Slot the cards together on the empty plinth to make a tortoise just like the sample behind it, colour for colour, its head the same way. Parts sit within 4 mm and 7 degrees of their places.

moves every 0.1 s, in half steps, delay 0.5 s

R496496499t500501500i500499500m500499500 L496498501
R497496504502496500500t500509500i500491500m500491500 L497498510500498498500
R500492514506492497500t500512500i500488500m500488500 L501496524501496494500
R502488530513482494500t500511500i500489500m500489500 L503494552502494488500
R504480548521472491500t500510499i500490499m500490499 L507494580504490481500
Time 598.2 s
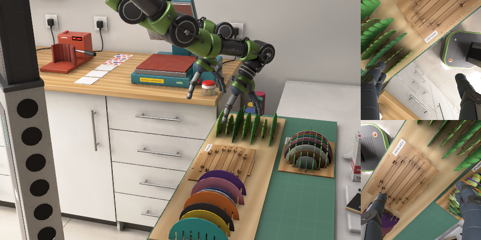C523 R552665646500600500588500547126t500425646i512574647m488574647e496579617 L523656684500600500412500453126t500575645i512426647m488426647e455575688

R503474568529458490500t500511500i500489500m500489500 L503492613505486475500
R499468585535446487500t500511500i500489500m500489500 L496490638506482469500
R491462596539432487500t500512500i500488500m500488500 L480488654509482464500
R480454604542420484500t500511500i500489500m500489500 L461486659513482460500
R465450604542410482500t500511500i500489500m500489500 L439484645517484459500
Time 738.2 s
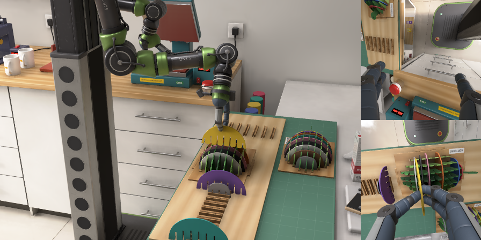C523 R533662624502600505530494595000t500494644i512508646m488509646e452603629 L475644730529595491409531528126t500575645i512426647m488426647e394565752

hold
hold
R498502499503500500500
hold
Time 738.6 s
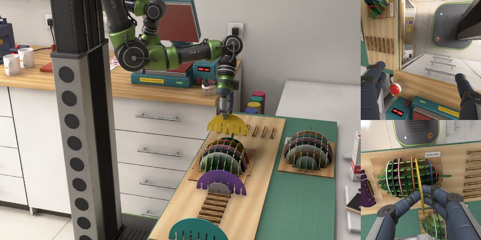C523 R538663644502600507530493595000t500494644i512508646m488509646e460601634 L475644730529595491409531528126t500575645i512426647m488426647e394565752

hold
R498504496501500498500
R498512493504502498500
R496528492
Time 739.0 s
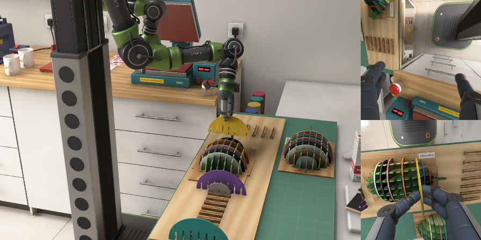C523 R538666647502600507530492595000t500493645i512508646m488508646e461601634 L475644730529595491409531528126t500575645i512426647m488426647e394565752

R496544495
R497556498501500498500
R500560500
R499556502
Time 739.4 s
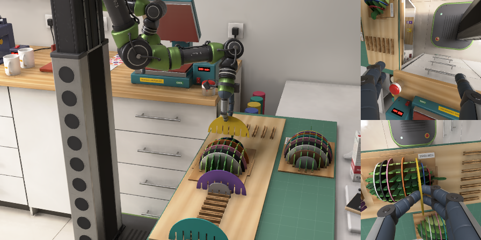C523 R538667647502600508530491595000t500493645i512508646m488508646e460601634 L475644730529595491409531528126t500575645i512426647m488426647e394565752

R499550502
R497544500
R498538499
R498526499
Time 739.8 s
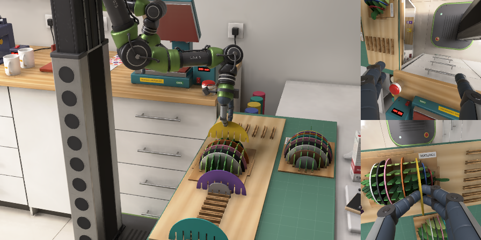C523 R538673646503599510531490595000t500493645i512508646m488508646e460601634 L475644730529595491409531528126t500575645i512426647m488426647e394565752

hold
hold
hold
hold
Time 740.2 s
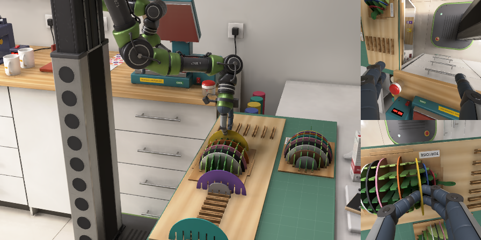C523 R538682647503599510531490595000t500493645i512508646m488508646e462601634 L475644730529595491409531528126t500575645i512426647m488426647e394565752

Rt500508496i500493497m500492496
R498498499t500501500i500499500m500499500
R500496500t500498500i500501500m500502500
R500494500t500497500i500503500m500503500
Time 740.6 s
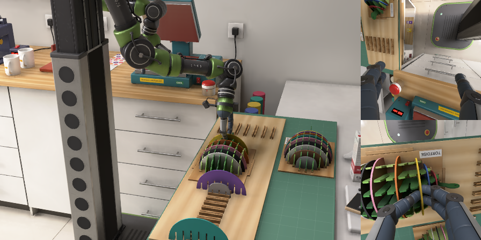C523 R538684647504599510531489595000t500493645i512508646m488508646e463601635 L475644730529595491409531528126t500575645i512426647m488426647e394565752

R500486500t500497500i500504500m500504500
R500472497t500494500i500505500m500505500
R497450490m500503500
R497430475i500502500m500502500
R489438442497500500500
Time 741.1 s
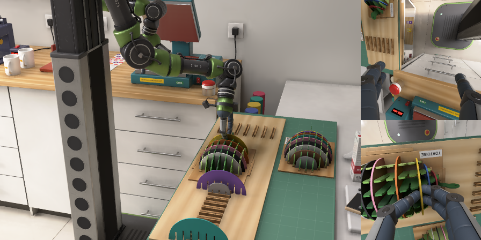C523 R538684646504599510531489595001t500491645i512509647m488509647e462601635 L475644730529595491409531528126t500575645i512426647m488426647e394566752

R484460408496500502500
R481490380493500502500
R480510367493500502500
R480520364493498502500
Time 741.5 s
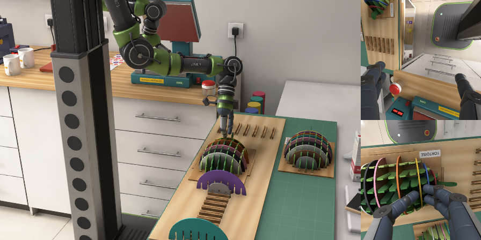C523 R538679646504599510531489595011t500486645i512514646m488514646e460601634 L475644730529595491409531528126t500575645i512426647m488426647e394565752

R478524363493498502500
R480524364492498501500
R478524363492500501500
R480524364492500501500
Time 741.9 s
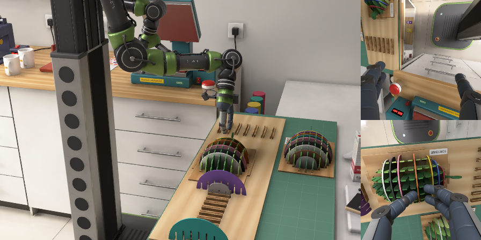C523 R536673632503600508531491595012t500485645i512514646m488514646e455603630 L475644730529595491409531528126t500575645i512426647m488426647e394565752

R481524370492500501500
R485520388493500502500
R486516412493500502500
R491508446
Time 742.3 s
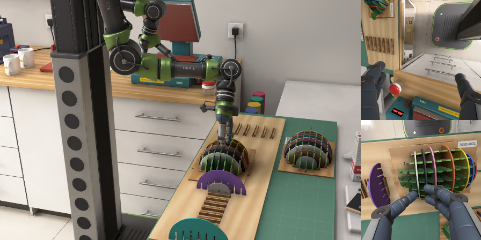C523 R533677611502600505530495595012t500485645i512514646m488514646e453603626 L475644730529595491409531528126t500575645i512426647m488426647e394565752

hold
hold
hold
hold
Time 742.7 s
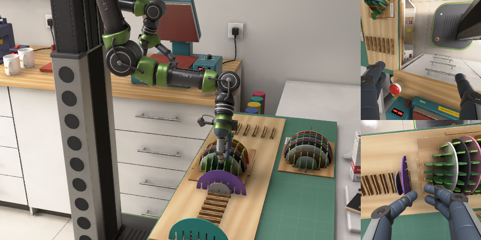C523 R530680591500600502530498595012t500485645i512514646m488514646e454603623 L475644730529595491409531528126t500575645i512426647m488426647e394565752

R500512500500498500500
R500524500
R500532500
R500530500
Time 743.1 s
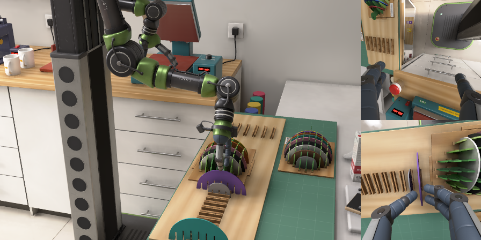C523 R529681586500600500530500595012t500485645i512514646m488514646e454603622 L475644730529595491409531528126t500575645i512426647m488426647e394565752

R500522500
hold
hold
hold
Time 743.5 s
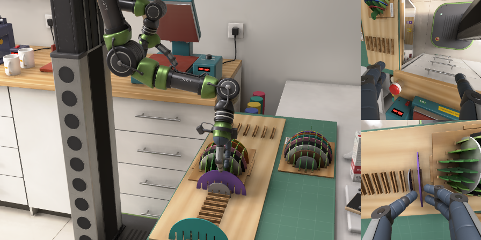C523 R529684586500600500529500596012t500485645i512514646m488514646e455603622 L475644730529595491409531528126t500575645i512426647m488426647e394565752

hold
hold
hold
R497500500
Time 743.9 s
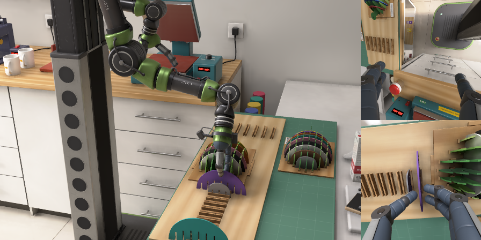C523 R530687586500600500529500596012t500485645i512514646m488514646e456603622 L475644730529595491409531528126t500575645i512426647m488426647e394565752

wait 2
R498498499t500504500i500495500m500496500
hold
Rt500504500m500495500
R498500499t500504500i500495500m500495500
Rt500504500i500495500m500495500
R498498499t500504500i500495500m500495500
R498486499t500503499i500498499m500498499
R499472504t500510495i500493496m500493496
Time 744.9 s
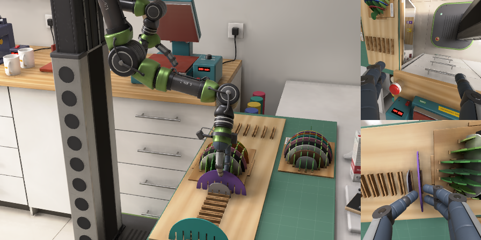C523 R529687586500600500529500596006t500488645i512510647m488511646e455603622 L475644730529595491409531528126t500575645i512426647m488426647e394565752

R505452524t500517490i500488493m500488493
R508438549501500498500t500517490i500486493m500487493
R514428581503500500500t500517491i500486493m500486494
R516426605504500498500t500516492i500485493
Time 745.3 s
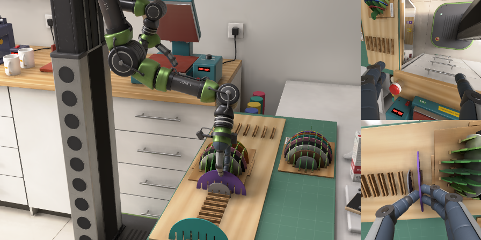C523 R529686586500600500529500596000t500490646i512507647m488507647e455603622 L475644730529595491409531528126t500575645i512426647m488426647e394565752

R518428622506500499500
R519428627507500498500t500515492m500486493
R521428629
R521428629508500499500
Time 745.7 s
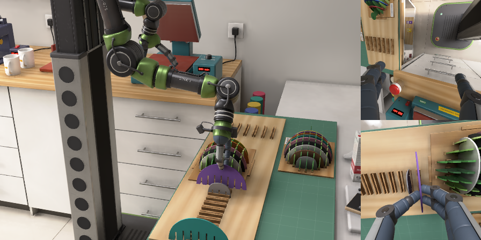C523 R530679590500600500529500596000t500493644i512507646m488507646e453603623 L475644730529595491409531528126t500575645i512426647m488426647e394565752

R521426629
R521432629508500499500
R520460626
R517494616506500499500
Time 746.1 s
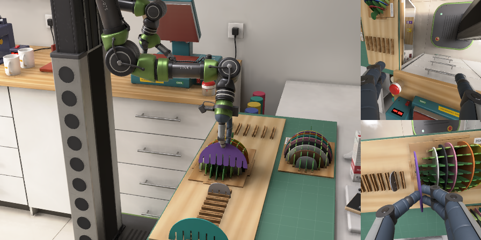C523 R533668608502600502529497596000t500493644i512507646m488507646e452604626 L475644730529595491409531528126t500575645i512426647m488426647e394566752

R513528582506500499500
R507548548
R503542520
R499526504
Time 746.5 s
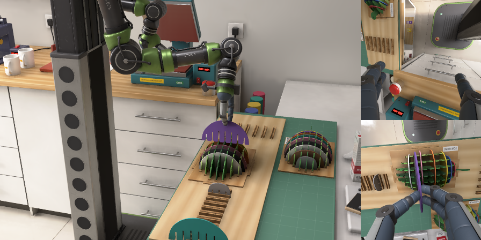C523 R536657628502600505529494595000t500493644i512507646m488507646e455603630 L475644730529595491409531528126t500575645i512426647m488426647e394565752

hold
hold
hold
hold
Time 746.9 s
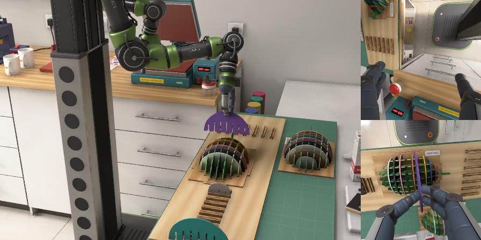C523 R538661641503600507529492595000t500493644i512507646m488507646e459602632 L475644730529595491409531528126t500575645i512426647m488426647e394565752

R501504498504502498500
R502510497507502498500
R501526496507502498500
R500542497
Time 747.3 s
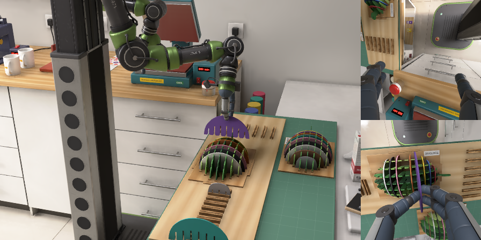C523 R538663641503600508529491595000t500493644i512507646m488507646e458602632 L475644730529595491409531528126t500575645i512426647m488426647e394565752

R498554499503500500500
R500558500
R500554500
R500548500
R498542499
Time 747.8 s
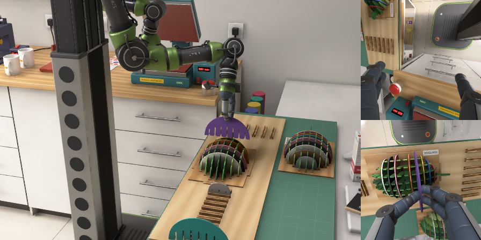C523 R539665641504599511530488595000t500493644i512507646m488507646e458602632 L475644730529595491409531528126t500575645i512426647m488426647e394565752

R498536499
R498526499
Rt500515493m500486493
hold
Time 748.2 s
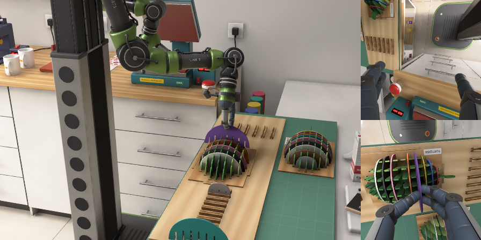C523 R539674641504599512530488595000t500493644i512507646m488507646e459602632 L475644730529595491409531528126t500575645i512426647m488426647e394565752

hold
hold
R500498500t500508497i500492497m500493497
R500496500t500501500i500500501m500499500
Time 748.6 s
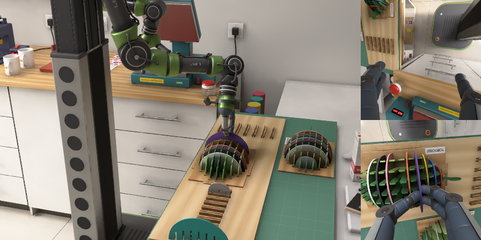C523 R539680641504599512530488595000t500493644i512507646m488507646e460601632 L475644730529595491409531528126t500575645i512426647m488426647e394565752

R500494500t500499500i500502500m500502500
R500492500t500497500i500503500m500503500
R497484500t500496499i500503499m500503499
R497474498i500503499m500503499
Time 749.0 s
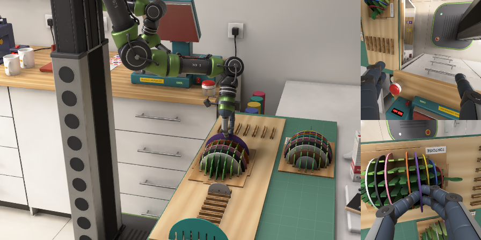C523 R539680641504599512530488595000t500492644i512507646m488507646e460601632 L475644730529595491409531528126t500575645i512426647m488426647e394565752

R495456484t500498500i500504500m500504500
R492446464499500502500t500498501
R486464429496500502500t500498501m500503501
R479494399493500502500t500498501
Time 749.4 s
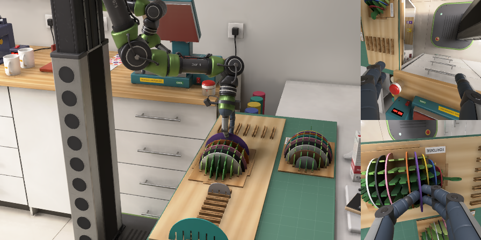C523 R539679641504599512530488595004t500489645i512510647m488510646e460601632 L475644730529595491409531528126t500575645i512426647m488426647e394565752

R476522379493500502500i500501500
R473538369493500502500
R473542367492500501500t500499500
R473544367492500501500
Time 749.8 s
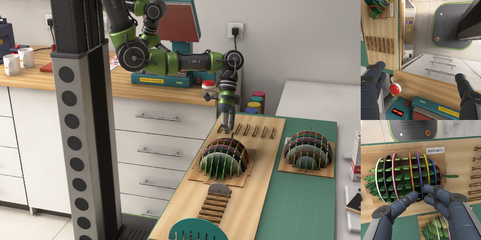C523 R538672636504599511530488595010t500486645i512513646m488513646e458602631 L475644730529595491409531528126t500575645i512426647m488426647e394565752

R473544367490500503500
R473544367490500503500
R473544367490500503500
R475542371492500501500
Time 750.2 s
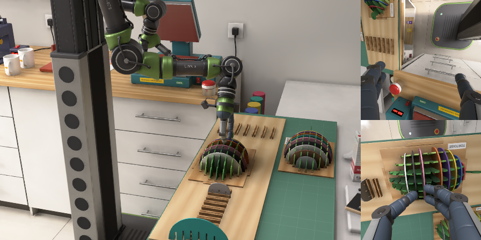C523 R534676617502600508530492595012t500485645i512514646m488514647e454603627 L475644730529595491409531528126t500575645i512426647m488426647e394565752

R479536389492500501500
R482528414
R488516446
R493508472
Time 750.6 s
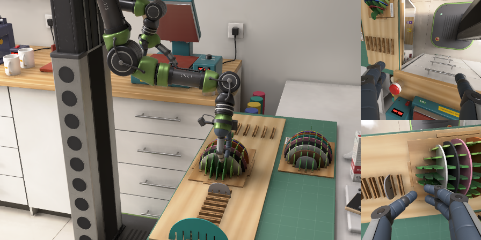C523 R530683596501600504530496595013t500484645i512514646m488514647e454603624 L475644730529595491409531528126t500575645i512426647m488426647e394565752

R497502490497500500500
hold
hold
hold
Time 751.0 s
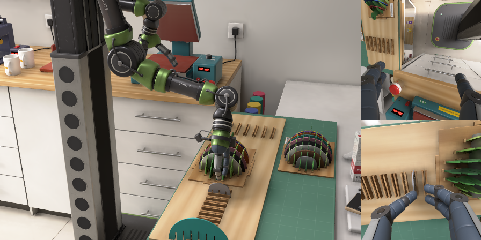C523 R528688581500600501530499595013t500484645i512514646m488514647e455603620 L475644730529595491409531528126t500575645i512426647m488426647e394565752

R500512500500498500500
R499526502
R499534502
R499532502
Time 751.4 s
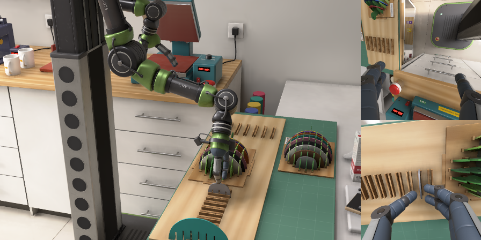C523 R527689579500600500530500595013t500484645i512514646m488514647e456602620 L475644730529595491409531528126t500575645i512426647m488426647e394565752

R500522500
hold
hold
hold
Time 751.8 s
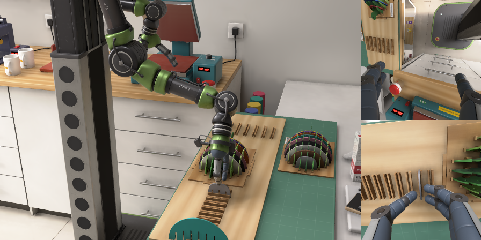C523 R527692579500600500530500596013t500484645i512514646m488514647e457602620 L475644730529595491409531528126t500575645i512426647m488426647e394565752

hold
Rt500504500i500496500m500496500
R498500499m500495500
Rt500505500i500495500m500495500
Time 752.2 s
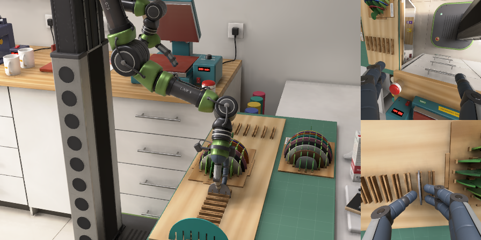C523 R527695579500600500529500596013t500484645i512514646m488514647e458602619 L475644730529595491409531528126t500575645i512426647m488426647e394565752

Rt500505500i500495500m500495500
Rt500505500i500495500m500495500
R500496500t500505500i500495500m500495500
R500484500t500503499i500498499m500497499
R499472504t500510495i500493496m500492496
R500458520t500517490i500487493m500487493
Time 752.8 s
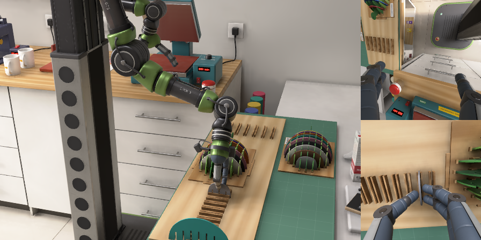C523 R527695579500600500529500596004t500489645i512510646m488510647e458602619 L475644730529595491409531528126t500575645i512426647m488426647e394565752

R500450543503500500500t500518490i500486493m500486493
R500446570506500499500i500485494m500485493
R499450594507500498500i500485493
R499452607510500497500
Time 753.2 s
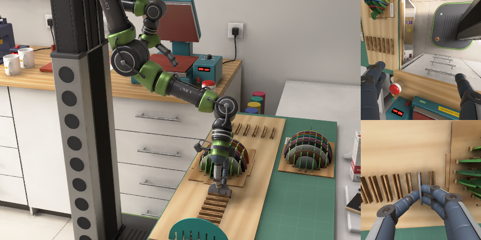C523 R527694579500600500530500596000t500491646i512508647m488508647e457602620 L475644730529595491409531528126t500575645i512426647m488426647e394565752

R501456608510500497500
R500462593510500497500
R500472573
R501482546506500499500
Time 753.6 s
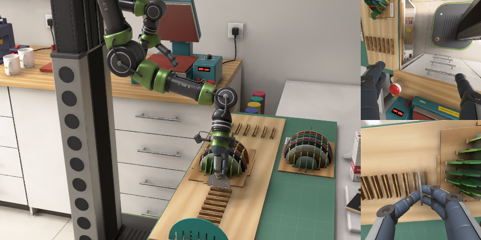C523 R527686586500600501530499596000t500493644i512507646m488507647e452603623 L475644730529595491409531528126t500575645i512426647m488426647e394566752

hold
hold
hold
hold
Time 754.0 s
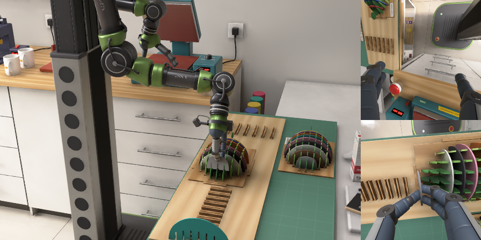C523 R528679602502600506529494595000t500493644i512507646m488507647e448604625 L475644730529595491409531528126t500575645i512426647m488426647e394566752

R500504497503500500500
R501512496506500499500
R501528496
R500544497
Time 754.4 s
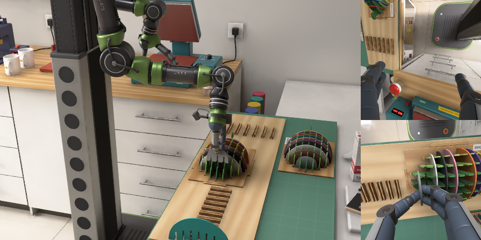C523 R528678606502600507529492595000t500493644i512507646m488507647e447604626 L475644730529595491409531528126t500575645i512426647m488426647e394565752

R498552499
R500552500
R500546500
R500540500
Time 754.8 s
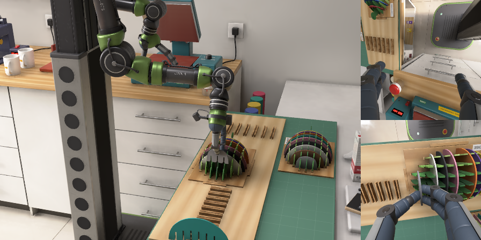C523 R528679606502600509529490595000t500493644i512507646m488507647e448604625 L475644730529595491409531528126t500575645i512426647m488426647e394565752

hold
R498514499
hold
hold
